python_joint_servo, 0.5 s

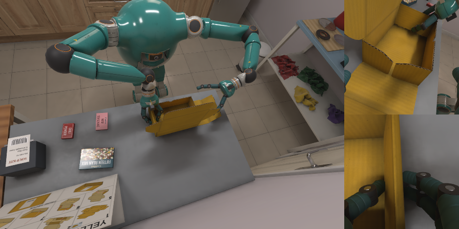R joints 141 65 -105 129 -111 70 10, 517 -119 27, 54 -2 -84, -2 -100 1, 19, tips 0 -29 145, 12 8 146, -12 8 146. L joints 81 93 -49 107 -29 50 -142, 514 172 109, 14 -88 -45, -94 -26 24, 126, tips 0 77 145, 12 -75 145, -12 -76 145. Torso joints 348. Base. Camera 810 -226 798, -35 26 -90, 31 94 15
right.servo_j([2.455, 1.133, -1.832, 2.253, -1.942, 1.227, 0.181])
right.gripper.move(0.019)
right.move_thumb(0.000, -0.029, 0.145)
right.move_index(0.012, 0.008, 0.146)
right.move_middle(-0.012, 0.008, 0.146)
left.servo_j([1.418, 1.629, -0.847, 1.867, -0.505, 0.872, -2.481])
left.gripper.move(0.126)
left.move_thumb(0.000, 0.077, 0.145)
left.move_index(0.012, -0.075, 0.145)
left.move_middle(-0.012, -0.076, 0.145)
torso.move(0.348)
base.move(0.000, 0.000, 0.000)

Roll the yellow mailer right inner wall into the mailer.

right.servo_j([2.455, 1.134, -1.832, 2.253, -1.941, 1.226, 0.180])
right.gripper.move(0.005)
right.move_thumb(0.000, -0.019, 0.143)
right.move_index(0.012, 0.002, 0.144)
right.move_middle(-0.012, 0.002, 0.144)
left.servo_j([1.715, 1.734, -1.014, 2.118, -0.738, 0.610, -1.476])
left.gripper.move(0.100)
left.move_thumb(0.000, 0.061, 0.146)
left.move_index(0.012, -0.053, 0.147)
left.move_middle(-0.012, -0.052, 0.147)
